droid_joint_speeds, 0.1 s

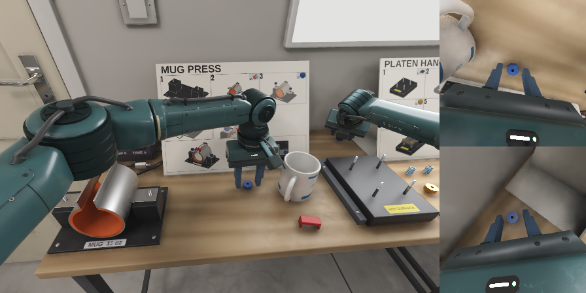R joints 88 47 -97 61 -123 60 66, 673 -477 27, 50 -40 -77, -64 -77 -2, 42. L joints 94 -10 -99 58 99 -83 71, 485 -114 23, 0 -1 -100, -6 100 -1, 42. Torso joints 266. Base. Head -5 36. Camera 117 -8 410, 80 -7 -59, -9 -100 0

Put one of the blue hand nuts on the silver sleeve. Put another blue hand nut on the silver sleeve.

[-0.02, -0.03, 0.00, -0.05, 0.00, -0.03, -0.01, 0.62, 0.00, 0.00, 0.00, 0.00, 0.00, 0.00, 0.00, 0.62, 0.000, 0.000, 0.000, 0.00, 0.00, 0.00]
